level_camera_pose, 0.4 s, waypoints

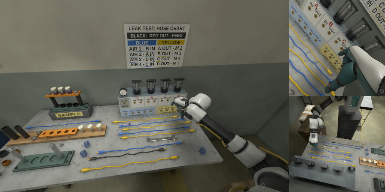R 222 483 535, 3 97 23, -41 -20 89, 72, tips 15 -12 123, 15 106 124, 6 44 75, -10 40 66, -21 39 60. Base. Head -22 33. Camera 1498, 0 56 83, 100 0 0
R556621384503597523459480589072t500500500i500500500m500500500r500500500l500500500 B500500500 E500500

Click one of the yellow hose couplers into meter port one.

R557629390519596522467486593047t500517500i500481497l500501501
